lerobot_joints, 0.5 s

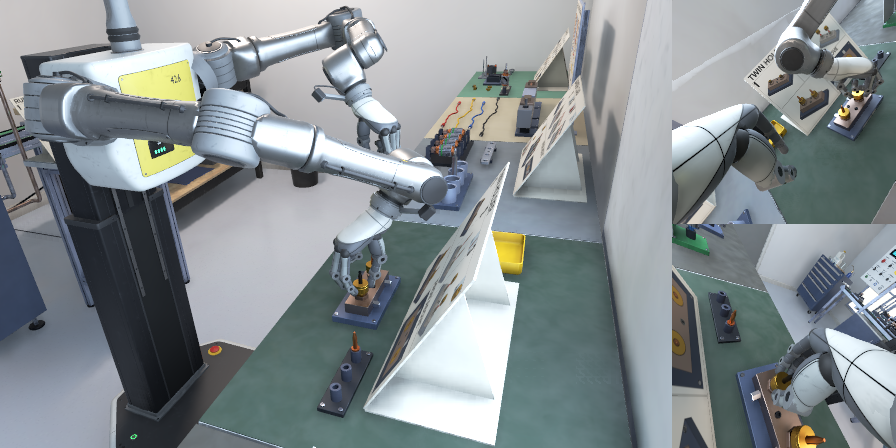R joints 89 23 -106 53 -69 101 -2, 617 -105 65, 0 1 -100, -73 -68 0, 21, tips 15 32 133, 25 69 135, 6 69 135, -11 46 61. L joints 81 69 -73 118 -112 61 -127, 566 156 212, 0 0 -100, -94 34 0, 11, tips 15 -31 134, 16 -69 135, 7 -47 81, -10 -44 72. Torso joints 709. Base. Camera 926 -837 589, -39 81 -44, 91 40 -7
{"right_j1.pos": 88.8, "right_j2.pos": 23.3, "right_j3.pos": -106.0, "right_j4.pos": 52.5, "right_j5.pos": -68.6, "right_j6.pos": 101.1, "right_j7.pos": -1.6, "right_grip.pos": 20, "right_thumb_x.pos": 15.5, "right_thumb_y.pos": 31.5, "right_thumb_z.pos": 133.4, "right_index_x.pos": 25.5, "right_index_y.pos": 68.7, "right_index_z.pos": 135.2, "right_middle_x.pos": 6.2, "right_middle_y.pos": 69.1, "right_middle_z.pos": 134.8, "right_ring_x.pos": -10.6, "right_ring_y.pos": 46.2, "right_ring_z.pos": 60.6, "left_j1.pos": 81.4, "left_j2.pos": 69.5, "left_j3.pos": -73.1, "left_j4.pos": 117.6, "left_j5.pos": -112.1, "left_j6.pos": 61.2, "left_j7.pos": -126.5, "left_grip.pos": 10, "left_thumb_x.pos": 15.4, "left_thumb_y.pos": -31.4, "left_thumb_z.pos": 134.0, "left_index_x.pos": 16.3, "left_index_y.pos": -69.0, "left_index_z.pos": 135.1, "left_middle_x.pos": 6.9, "left_middle_y.pos": -47.2, "left_middle_z.pos": 80.5, "left_ring_x.pos": -10.4, "left_ring_y.pos": -43.9, "left_ring_z.pos": 71.5, "t1.pos": 709.1, "forward.pos": 0.0, "left.pos": 0.0, "turn_left.pos": 0.0}

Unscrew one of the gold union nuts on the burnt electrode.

{"right_j1.pos": 99.4, "right_j2.pos": 27.5, "right_j3.pos": -113.1, "right_j4.pos": 82.7, "right_j5.pos": -95.9, "right_j6.pos": 82.5, "right_j7.pos": -36.4, "right_grip.pos": 6, "right_thumb_x.pos": 15.6, "right_thumb_y.pos": 49.1, "right_thumb_z.pos": 128.5, "right_index_x.pos": 23.8, "right_index_y.pos": 58.9, "right_index_z.pos": 132.3, "right_middle_x.pos": 5.9, "right_middle_y.pos": 59.8, "right_middle_z.pos": 130.9, "right_ring_x.pos": -10.6, "right_ring_y.pos": 46.5, "right_ring_z.pos": 60.6, "left_j1.pos": 81.7, "left_j2.pos": 69.6, "left_j3.pos": -73.0, "left_j4.pos": 117.6, "left_j5.pos": -111.7, "left_j6.pos": 61.3, "left_j7.pos": -126.7, "left_grip.pos": 10, "left_thumb_x.pos": 15.4, "left_thumb_y.pos": -31.7, "left_thumb_z.pos": 133.8, "left_index_x.pos": 15.8, "left_index_y.pos": -69.3, "left_index_z.pos": 135.0, "left_middle_x.pos": 6.8, "left_middle_y.pos": -47.3, "left_middle_z.pos": 80.4, "left_ring_x.pos": -10.4, "left_ring_y.pos": -43.9, "left_ring_z.pos": 71.6, "t1.pos": 706.6, "forward.pos": 0.0, "left.pos": 0.1, "turn_left.pos": 0.0}
